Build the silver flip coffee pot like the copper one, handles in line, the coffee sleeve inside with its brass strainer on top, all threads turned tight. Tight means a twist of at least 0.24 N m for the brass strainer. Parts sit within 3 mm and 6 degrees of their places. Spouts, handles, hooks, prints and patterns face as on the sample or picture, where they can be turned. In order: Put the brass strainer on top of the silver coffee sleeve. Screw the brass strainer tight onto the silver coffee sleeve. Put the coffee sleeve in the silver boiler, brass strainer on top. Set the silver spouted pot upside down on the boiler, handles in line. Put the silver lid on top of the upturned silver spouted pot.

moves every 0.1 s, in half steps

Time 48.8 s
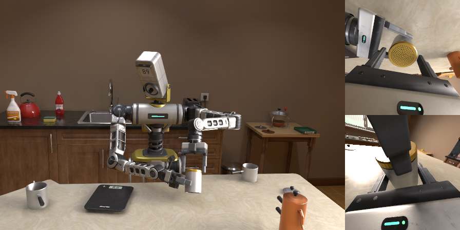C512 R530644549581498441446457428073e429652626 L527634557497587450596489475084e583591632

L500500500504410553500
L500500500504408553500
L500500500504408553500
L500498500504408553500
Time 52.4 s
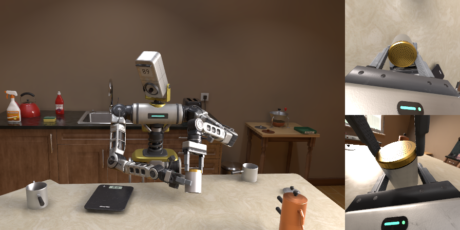C512 R530644549581498441446457428073e429652626 L528634557498586450421468448072e578613630

L498500501497576456500
L498500501496592447500
L500500500496594447500
L500500500496596446500
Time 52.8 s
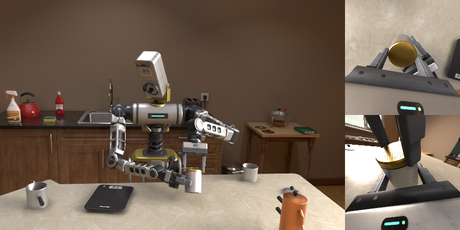C512 R530644549581498441446457428073e429652626 L527634557497586450400500506072e580608631

L500498500496594446500
L500500500496594446500
L500500500496594446500
L500500500496594446500
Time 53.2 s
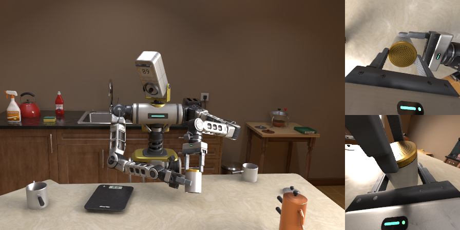C512 R530644549581498441446457428073e429652626 L527634557497586450434536566072e582603631

L500500500496594446500
L500500500496594446500
L500500500496594446500
L500500500496594446500
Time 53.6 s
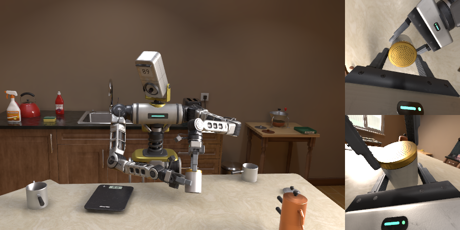C512 R530644549581498441446456428073e429652626 L527634557497587450508550586072e583599631

L500500500496594446500
L500498500496594446500
L500498500496594446500
L500500500494594447500
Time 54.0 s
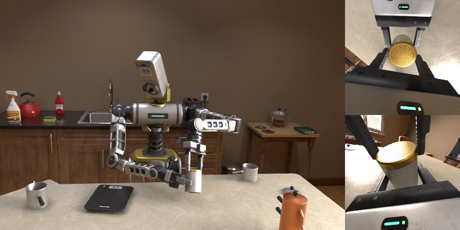C512 R530644549581498441446456428073e429652626 L527634557497587451577533555072e583595631

L500500500495594448500
L500498500496594447500
L499498498496596446500
L497500499496596446500
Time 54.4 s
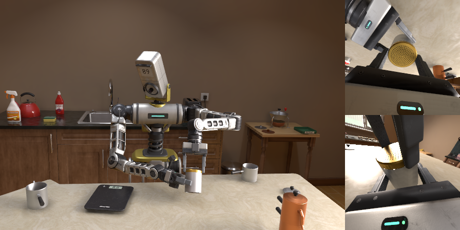C512 R530644549581498441446457428073e429652626 L528634557498587450599497490072e583592632

L500500500496588450500
L500500500499556469500
L501500502500524487500
R501500502499496503500 L498500501
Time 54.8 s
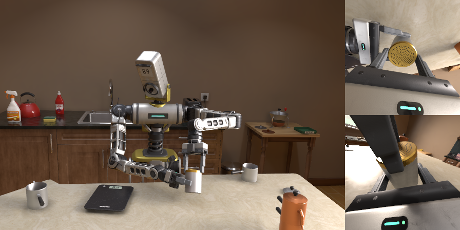C512 R530644549580498440445457428073e430653627 L528634557497587450584475452072e583590632

hold
hold
L500500500500506496500
L500498500499510494500
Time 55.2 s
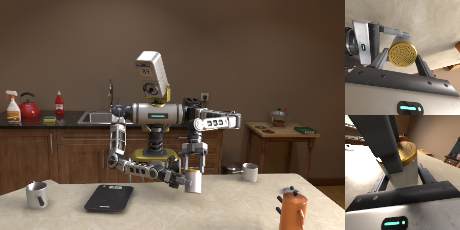C512 R530644549580498441446457428073e429652626 L527634557498587450583474450072e583590632

L500498500500510496500
hold
hold
hold
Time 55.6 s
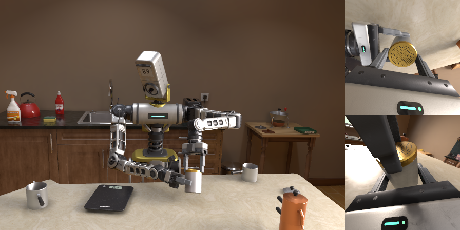C512 R530644549580498440445457428073e429653626 L527634557497587450581473448072e583590632

L498500501500516491500
L498500501499526485500
L500500500498520488500
hold
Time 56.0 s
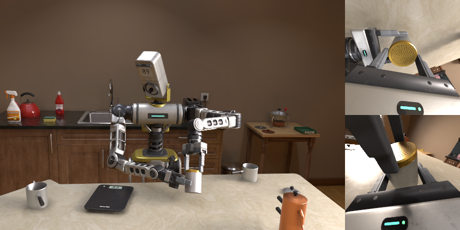C512 R530644549581498441446457428073e429652626 L527634557497586450572467439073e583589632

L501500502
hold
L501500502502502499513
hold
L500500500
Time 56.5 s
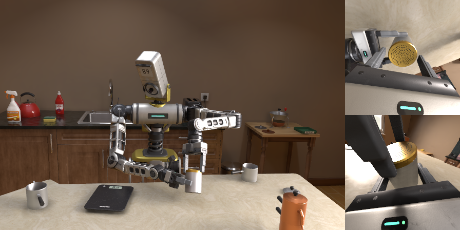C512 R530644549581498441447456428073e428652625 L527634557497587450572467439085e583589632

hold
L500500500499494503500
L500500500502466520500
L500500500502436538500e500502500
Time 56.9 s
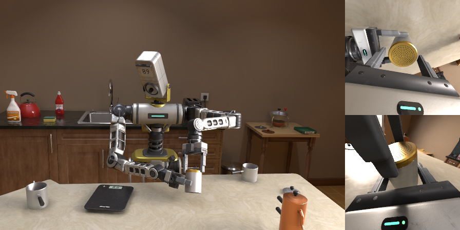C512 R530644549581499442447456427073e428652625 L527634557497587450575469442085e583590632

L500500500504422546500
L500498500503424544500
L500500500502452529500
L500500500501482511500
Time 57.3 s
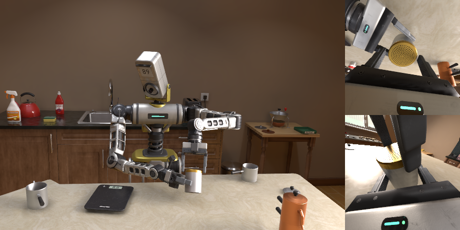C512 R530644549581499442447456427073e428652625 L527634557497587450600498491085e583591632

hold
hold
L500500500500500500460
L500500500500500500460
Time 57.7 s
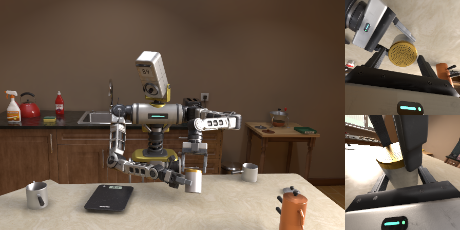C512 R530644549581499442447456427073e428652625 L527634557497587450600499492085e583591632

L500500500500500500460
R500500500499502498500 L498500501500500500490
L498500501500500500490
L500500500500500500490
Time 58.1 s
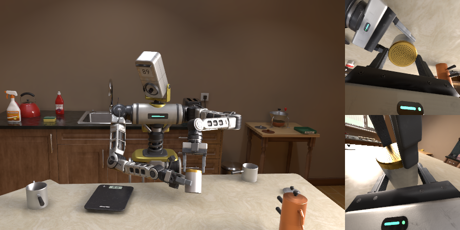C512 R530644549581498441446456428073e429652626 L527634557497587451600499492072e583591632

hold
L500500500
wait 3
L500500500499520489500
L500500500497540477500
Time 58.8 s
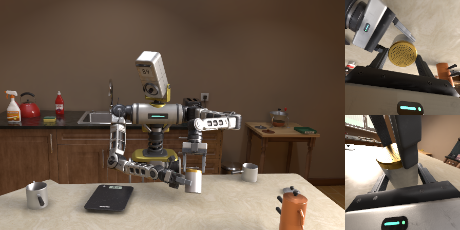C512 R530644549580497440445456429073e429653627 L527634557497587450599496488073e583591632

L500500500497552470500
R501498502501496502500 L498500501498548471500
L500500500499532482500
hold
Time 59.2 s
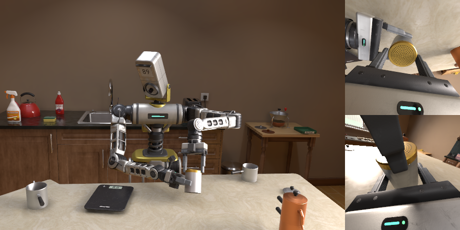C512 R530644549580498440445457428073e429653627 L527634557497587450589480459073e583590632

R501500502499496503500
hold
hold
L500500500499500498512
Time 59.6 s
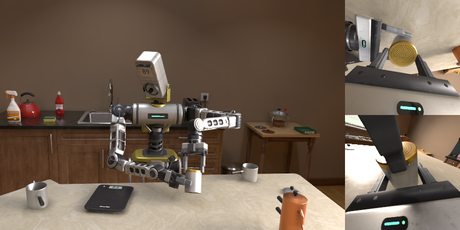C512 R530644549581498441447456428073e429652626 L527634557497587450588479458072e583590632

hold
hold
hold
L500500500502496504500
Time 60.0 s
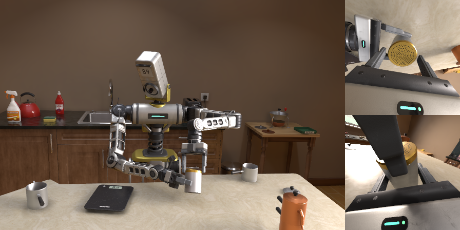C512 R530644549581499442447456427073e428652625 L527634557497587450588478458084e583589632

L500500500502468520500
R500498500502502499500 L500500500502436538500
L501500502504420546500
R500500500 L501500502503424544500
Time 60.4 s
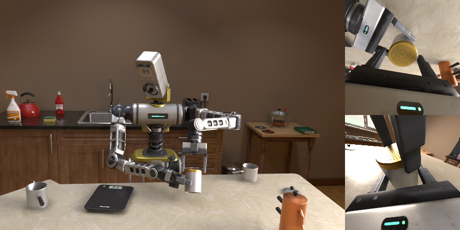C512 R530644549581499441446457427073e429652626 L527634557497587450599496487084e583591632

L499500498502452529500
L500502500501482511500
L500500500
L500500500
